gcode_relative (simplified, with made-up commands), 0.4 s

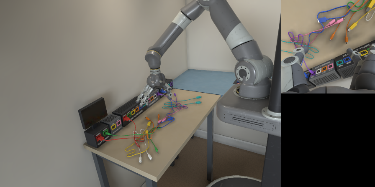R 561 43 106, 0 0 -100, 50 87 0, 126, tips 0 -77 176, 30 125 157, 0 73 178, -30 125 157. Base. Camera -143 940 653, 63 -67 -40, -76 -64 -13

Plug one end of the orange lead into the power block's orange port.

G91 G1 X-1.7 Y3.4 Z-4.2 A0.3 B-0.1 C-0.8 S97.6
M100 (thumb) 0.0 8.2 -0.5
M100 (middle) 0.0 -15.6 0.2
